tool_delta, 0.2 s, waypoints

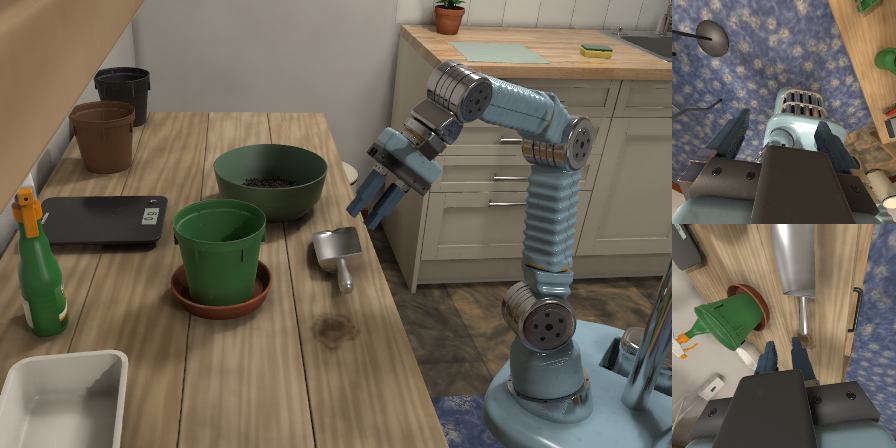R 64 434 842, -57 78 -27, 80 60 5, 23. L 541 477 493, 0 100 0, -80 0 60, 94. Camera 1420, 3 47 88, 100 -5 0

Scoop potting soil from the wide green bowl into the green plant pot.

R489516528488510501512 L500501500
